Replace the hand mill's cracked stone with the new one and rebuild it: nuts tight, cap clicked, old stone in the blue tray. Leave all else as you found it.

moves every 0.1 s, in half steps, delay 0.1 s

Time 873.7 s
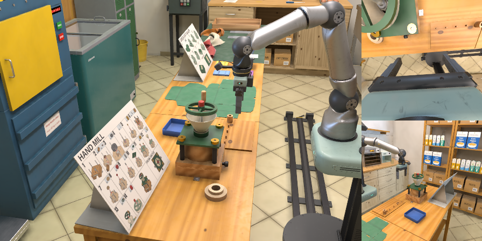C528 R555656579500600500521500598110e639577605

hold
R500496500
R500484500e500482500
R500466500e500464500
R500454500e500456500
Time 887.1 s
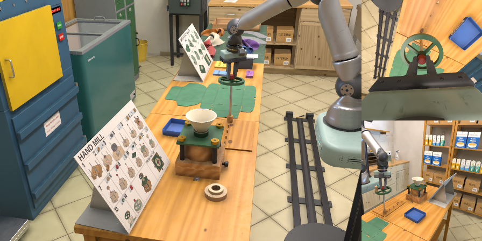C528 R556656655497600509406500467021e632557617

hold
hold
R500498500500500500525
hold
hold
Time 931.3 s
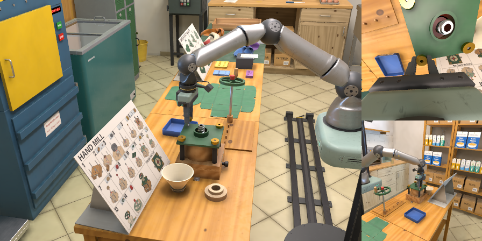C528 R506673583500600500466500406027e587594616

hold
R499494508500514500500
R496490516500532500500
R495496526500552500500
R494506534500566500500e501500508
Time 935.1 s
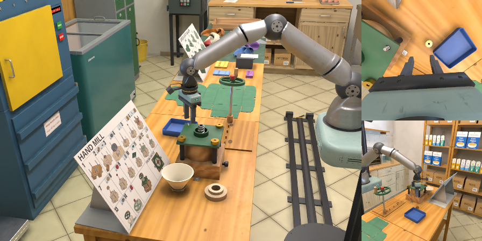C528 R508682603499600500458500591042e591587611

R531466473498582498500
R529472471500582500500
R529474469500582500500
R531476471500584498500
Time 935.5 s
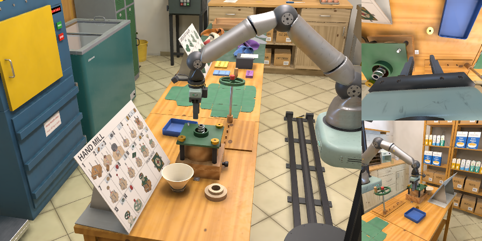C528 R515674596499600500520500598042e597578603

R531480473500582498500
R531482471500582500500
R531484471500582500500
R531486471500582500500
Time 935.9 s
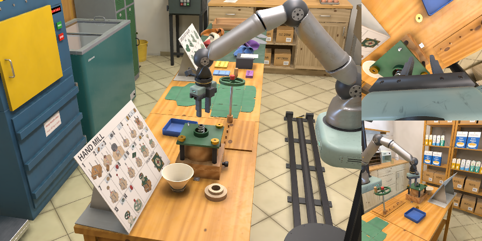C528 R522670590500600500575500567042e603571595

R529488473500582498500
R529490471500582498500
R531492471500582500500e525482477
R531496473500582500500
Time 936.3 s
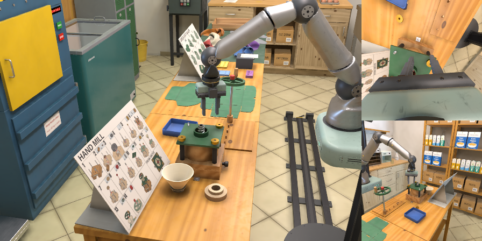C528 R528667584500600500600500510042e609567588

R529500473500580500500
R525508477500566500500
R518516484500546500500
R509516493500528500500
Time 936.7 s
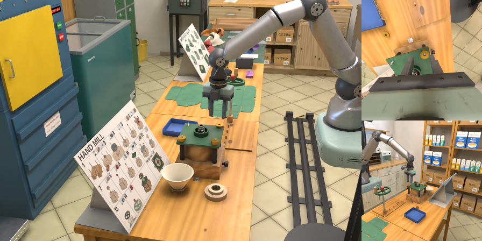C528 R535667578500600500588500453042e614564583

hold
R500500498500502500500
R500500500
hold
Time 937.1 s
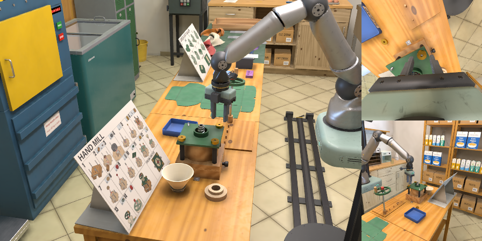C528 R536669577500600500582500442042e614564581

hold
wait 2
R500512500
R500524498
R500532498
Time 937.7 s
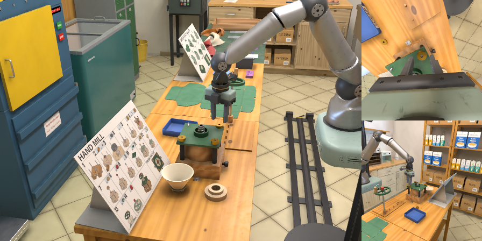C528 R536671577500600500582500443042e613564581

R500532500
R500526500
R500518500
R500510500
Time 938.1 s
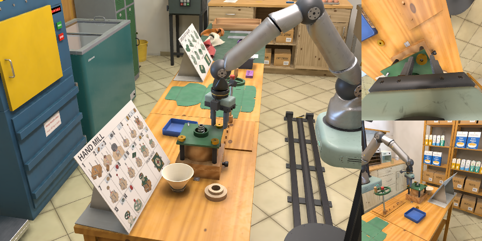C528 R536677576500600500582500443042e610566581

hold
hold
R500498500500500500460
R500500500500500500460
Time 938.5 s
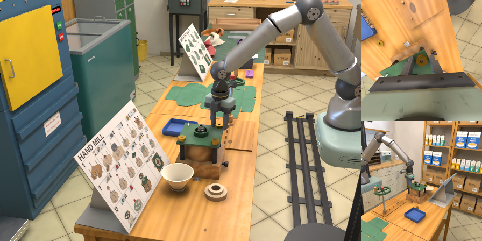C528 R536678577500600500582500443039e610567581

R500500500500500500473
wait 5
R500500500500452500500
R500500500500406500500
R500500500500390500500
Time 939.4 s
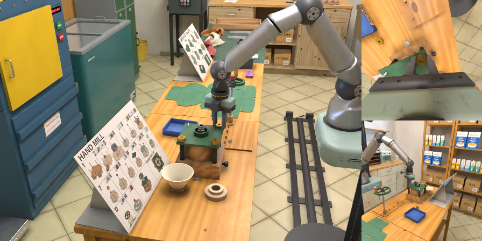C528 R536678577500600500589500455027e610567582

R500500500500390500500
R500500500500388500500
R500500500500388500500
R500500500500388500500
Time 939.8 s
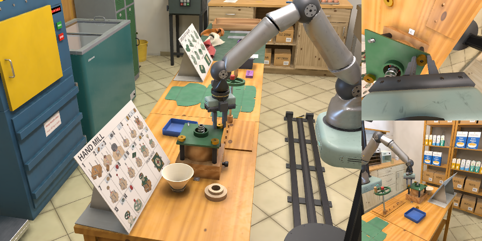C528 R536678577500600500593500537027e609567588

R500500500500388500500e494504538
R500500500500390500500
R500500500500390500500
R500500500500388500500
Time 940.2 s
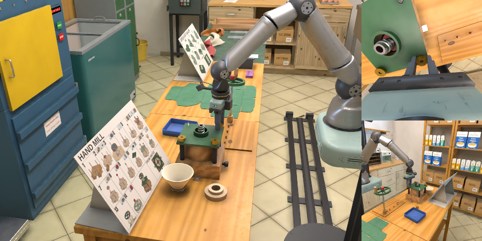C528 R536678577500600500533500594027e608567596

R500500500500388500500
R500500500500390500500
R500500500500390500500
R500500500500388500500
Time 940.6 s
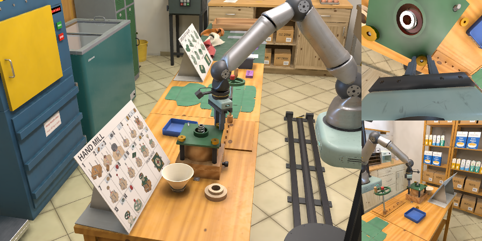C528 R536678577500600500451500587027e607569602

R500500500500388500500
R500500500500388500500e492516541
R500500498500388500500
R500500498500390500500
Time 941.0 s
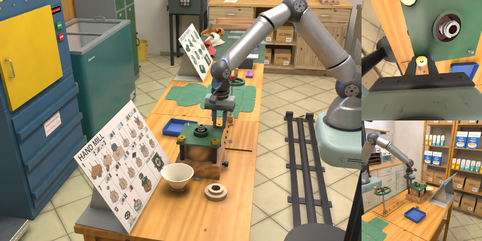C528 R536678577500600500402500519027e605571611

R500500498500390500500
R500500500500388500500
R500500500500388500500
R500500500500390500500
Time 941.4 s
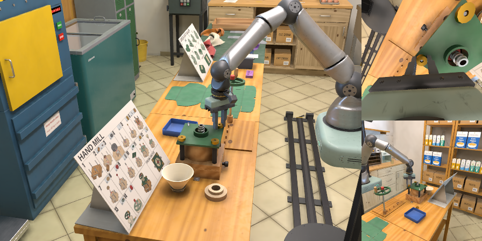C528 R536678577500600500421500439027e603575619

R500500500500396500500e490528539
R500500500500436500500
R500500500500478500500
hold
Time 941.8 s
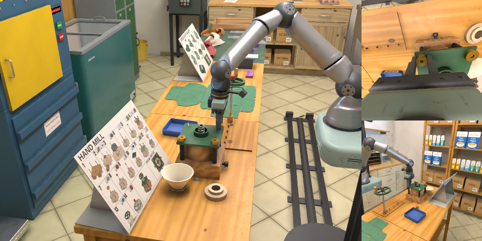C528 R536678577500600500479500402027e602580626

hold
R500500500500502500515
hold
hold
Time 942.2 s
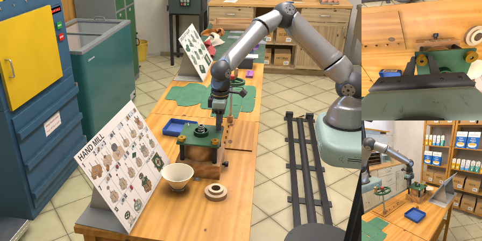C528 R536678577500600500480500402042e602580626

hold
R500500500500508500500
R500500500500550500500
R500500498500594500500
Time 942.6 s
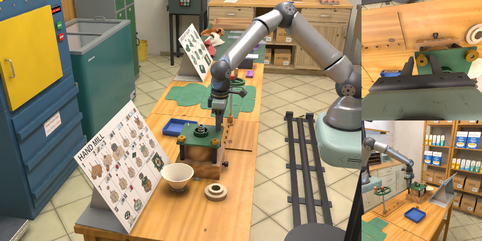C528 R536678577500600500472500404042e602580625

R500500498500612500500
R500500500500616500500
R500500502500618500500
R500498500500618500500
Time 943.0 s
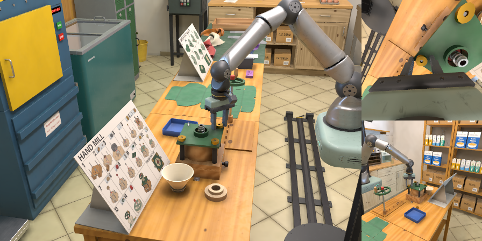C528 R536678577500600500409500458042e604575617

R500498500500616500500
R500500500500616500500e507488469
R500500500500618500500
R500500500500616500500
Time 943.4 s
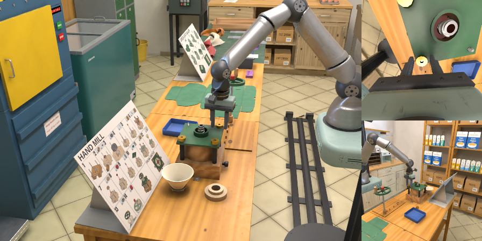C528 R536678577500600500411500545042e606571609

R500500500500616500500
R500500500500616500500
R500500500500618500500
R502500500500618500500
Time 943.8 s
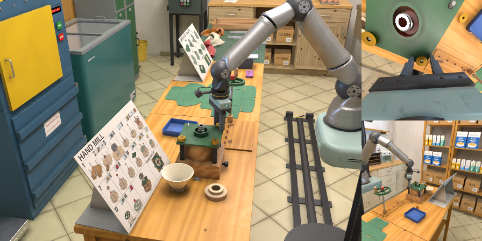C528 R536678577500600500479500598042e607568601

R500500500500616500500
R500500500500616500500
R500500500500616500500
R500500500500616500500
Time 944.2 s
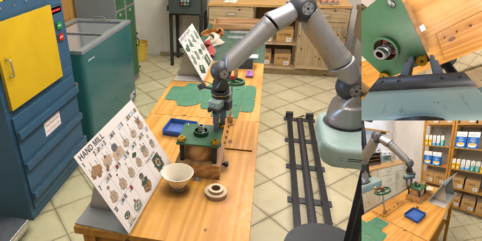C528 R536678577500600500563500577042e608567593

R500500500500618500500
R500500500500614500500e503498476
R500500500500590500500
R500500500500564500460
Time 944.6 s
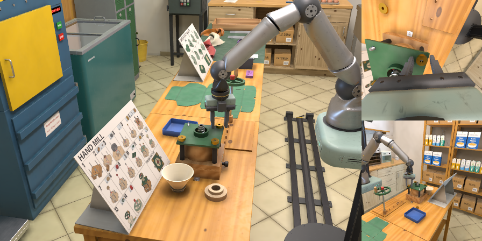C528 R536678577500600500600500502042e609567586

R500500500500536500460
R500500500500512500472
hold
R500500500500490500500
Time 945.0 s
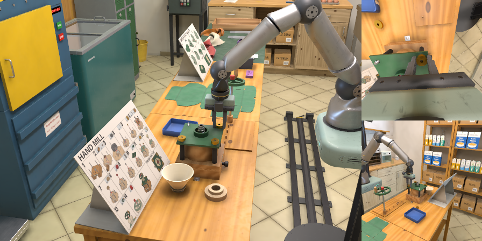C528 R536678577500600500598500479027e609567584

R500500500500452500500
R500500500500410500500
R500500500500392500500
R500500500500388500500
